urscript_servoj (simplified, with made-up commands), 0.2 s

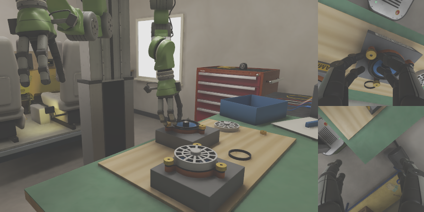R joints 52 -24 96 46 128 148 109, 357 -503 284, 15 2 -99, 78 -61 11, 126, tips 18 -74 147, 18 74 147, -18 74 147, -18 -74 147. L joints -48 -20 71 44 26 -110 12, 394 -88 102, 17 6 -98, -32 95 0, 29, tips 18 23 147, 18 -22 147, -18 -22 147, -18 22 147. Torso joints 812. Base. Camera 907 -726 351, -65 72 -23, 74 67 1
right: servoj([0.9160, -0.4209, 1.6711, 0.7964, 2.2384, 2.5805, 1.8956])
right: rq_move(0)
right: set_thumb([0.018, -0.074, 0.147])
right: set_index([0.018, 0.074, 0.147])
right: set_middle([-0.018, 0.074, 0.147])
right: set_ring([-0.018, -0.074, 0.147])
left: servoj([-0.8335, -0.3466, 1.2349, 0.7634, 0.4593, -1.9226, 0.2034])
left: rq_move(197)
left: set_thumb([0.018, 0.023, 0.147])
left: set_index([0.018, -0.022, 0.147])
left: set_middle([-0.018, -0.022, 0.147])
left: set_ring([-0.018, 0.022, 0.147])
set_torso([0.812])
set_base([0.000, 0.000, 0.0000])

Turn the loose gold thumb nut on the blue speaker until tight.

left: servoj([-0.8374, -0.2932, 1.2868, 0.6142, 0.4856, -1.9966, 0.7816])
